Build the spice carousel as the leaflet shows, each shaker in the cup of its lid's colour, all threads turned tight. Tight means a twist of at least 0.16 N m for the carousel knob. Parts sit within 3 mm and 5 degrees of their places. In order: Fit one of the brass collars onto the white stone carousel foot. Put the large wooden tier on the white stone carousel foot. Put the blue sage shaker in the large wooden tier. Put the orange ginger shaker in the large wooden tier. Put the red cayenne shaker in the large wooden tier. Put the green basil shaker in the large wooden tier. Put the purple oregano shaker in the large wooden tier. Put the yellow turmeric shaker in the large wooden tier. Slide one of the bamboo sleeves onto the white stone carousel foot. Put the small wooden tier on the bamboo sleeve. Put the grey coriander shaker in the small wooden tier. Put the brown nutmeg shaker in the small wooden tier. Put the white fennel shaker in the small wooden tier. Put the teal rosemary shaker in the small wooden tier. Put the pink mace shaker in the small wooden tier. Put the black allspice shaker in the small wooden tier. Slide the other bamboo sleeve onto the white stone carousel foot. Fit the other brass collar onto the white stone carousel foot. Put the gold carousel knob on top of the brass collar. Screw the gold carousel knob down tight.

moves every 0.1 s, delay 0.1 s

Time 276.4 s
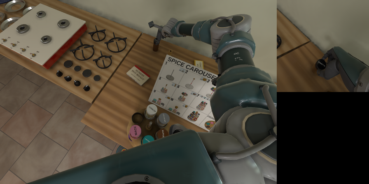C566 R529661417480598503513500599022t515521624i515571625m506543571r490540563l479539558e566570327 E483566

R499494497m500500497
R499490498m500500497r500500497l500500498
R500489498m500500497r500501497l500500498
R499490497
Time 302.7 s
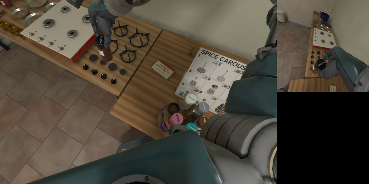C566 R470576331484598487438500579023t515520624i515571625m507545563r490542556l478542551e577529323 E483566

B485473499
B482467499
B480462499
B477458500
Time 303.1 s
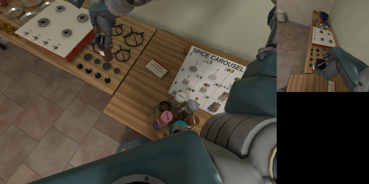C566 R470576331484598487438500579023t515520624i515571625m507545563r490542556l478542551e577529323 E483566

B475454500
B473451500
B473449499
B472448499
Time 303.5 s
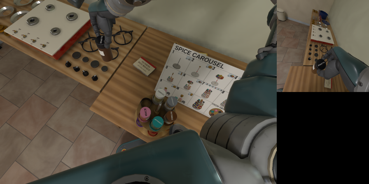C566 R470576331484598487438500579023t515520624i515571625m507545563r490542556l478542551e577529323 E483566

B472448499
B472448500
B473450500
B474453500
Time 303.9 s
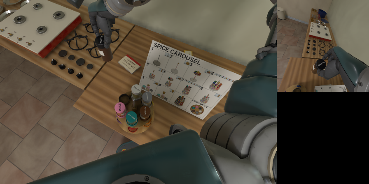C566 R470576331484598487438500579023t515520624i515571625m507545563r490542556l478542551e576529323 E483566

B476456499
B478460499
B481465500
B484471500
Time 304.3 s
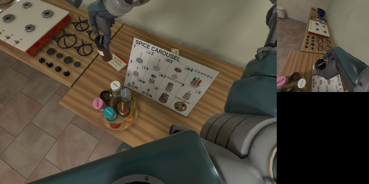C566 R469576331484598487438500579023t515520624i515571625m507545563r490542556l478542551e575529323 E483566

B488477500
B491483499
B495490500
hold
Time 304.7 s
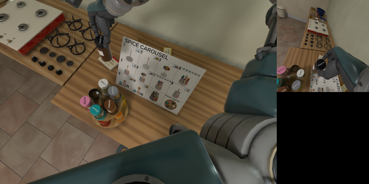C566 R469576331484598487438500579023t515520624i515571625m507545563r490542556l478542551e575529324 E483566

hold
B500500500
R500502498
R502508498e504511498
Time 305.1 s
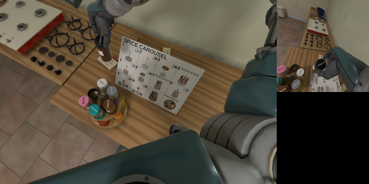C566 R469576331484598487438500579023t515520624i515571625m507545563r490542556l478542551e576529323 E483566

R502517498e502520499
R500524499e501524500
R498524499e501523500
R498523498e501522500
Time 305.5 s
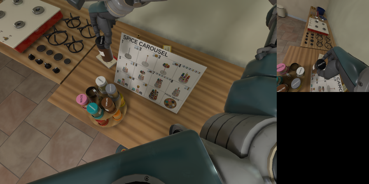C566 R470577331484598487438500579023t515520624i515571625m507545563r490542556l478542551e576529323 E483566

R499520498e501521499
R499519498e502522499
R499519498e502523499
R499515499e502520499
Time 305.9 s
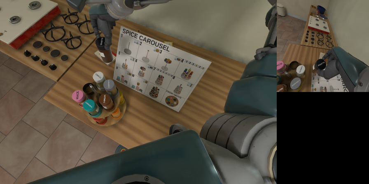C566 R470578331484598487438500579023t515520624i515571625m507545563r490542556l478542551e576529323 E483566

hold
hold
R499499498
hold
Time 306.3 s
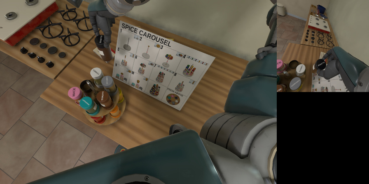C566 R469576331483598487438500579023t515520624i515571625m507545563r490542556l478542551e576529323 E483566

hold
R491497495500497500500
R480494491500493500500
R465495486499488500500
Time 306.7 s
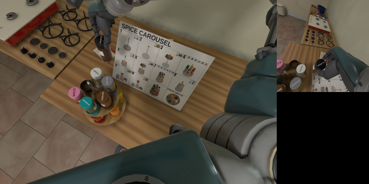C566 R468576331484598487437500578023t515520624i515571625m507545563r490542556l478542551e575528324 E483566

R455499481499484501500
R453505477500482501500
R458511476500482501500e463506512
R469520475500483501500e471509509
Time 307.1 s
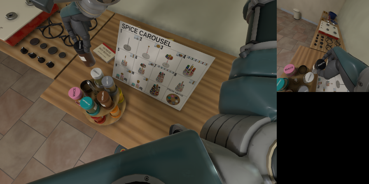C566 R452576323487598483422500562023t515520624i515571625m507545563r490542556l478542551e560528329 E483566

R481528476500485500500
R496529478501488500500
R506526482501491500500
R508519489501495500500
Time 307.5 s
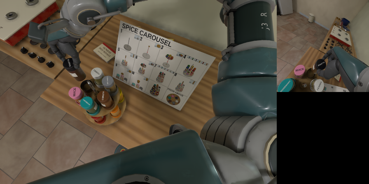C566 R444586314491598480410500544023t515520624i515571625m507545563r490542556l478542551e551533333 E483566

R504513494
R500506498
hold
hold
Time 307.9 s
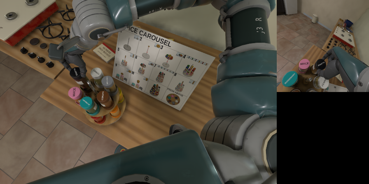C566 R446592311492598481408500539023t515520624i515571625m507545563r490542556l478542551e552537333 E483566

hold
R498504499
R497508499
R497511499
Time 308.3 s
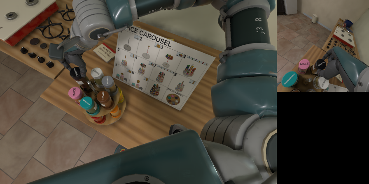C566 R446593311491598481408500539023t515520624i515571625m507545563r490542556l478542551e552537333 E483566

R498511499
R499512499
R499512499
R500512498
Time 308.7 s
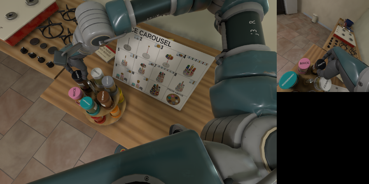C566 R445598311492598481408500539023t515520624i515571625m507545563r490542556l478542551e551540334 E483566

R500510498
R500506499
hold
hold
